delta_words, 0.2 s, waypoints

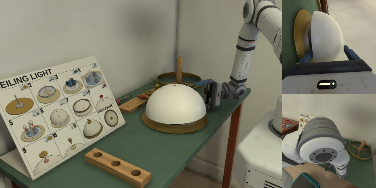R 230 416 1020, -91 0 -41, 0 -100 0, 100. Base. Camera 497, 0 37 93, 100 1 0

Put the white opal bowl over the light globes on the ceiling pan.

R left 7 away 11 ccw 7
